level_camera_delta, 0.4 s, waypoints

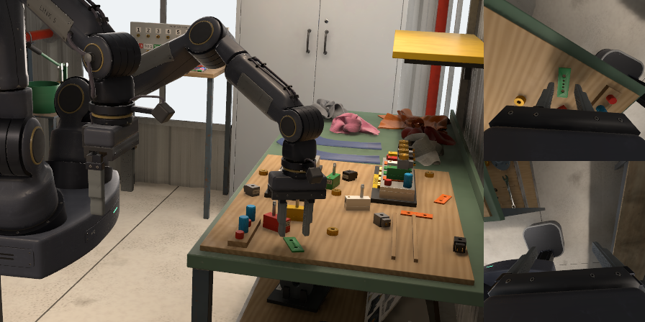R -191 359 1048, 0 100 0, -22 0 -98, 110. L 129 514 1326, 0 100 1, -98 0 -19, 40. Base. Camera 562, 1 27 96, 100 -4 0

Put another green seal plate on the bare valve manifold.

R499499501 L502524502500500500500
